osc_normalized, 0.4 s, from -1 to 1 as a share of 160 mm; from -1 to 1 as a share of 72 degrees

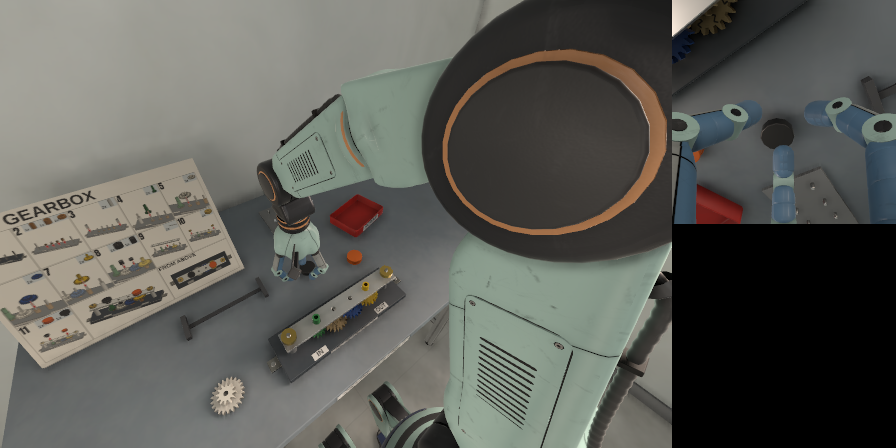R 372 13 85, 0 0 -100, 89 46 0, 38, tips 0 -27 146, 22 13 146, -24 13 145. Base. Camera 46 161 569, 58 -43 -69, -60 -80 0

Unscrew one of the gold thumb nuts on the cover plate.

[-0.296, 0.264, 0.099, 0.002, 0.002, -0.545, 0.44, 0.000, -0.007, 0.008, 0.015, 0.007, 0.007, -0.010, 0.009, 0.008, 0.000, 0.000, 0.000]
